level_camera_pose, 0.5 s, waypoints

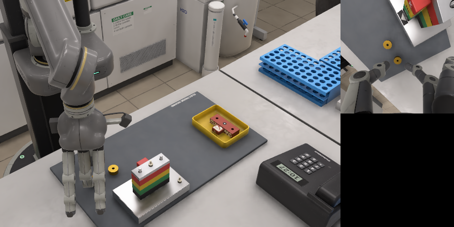R -174 706 634, 0 100 0, 9 0 -100, 38, tips 0 -32 176, 30 123 159, 0 30 178, -30 125 157. Base. Camera 769, 1 65 76, 100 -2 0
R456676408500600500509500400038t500500500i500500500m500500500r500500500 B500500500

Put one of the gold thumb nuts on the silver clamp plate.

R457683408500600500510500400024t500507500i500502498m500493500r500500501
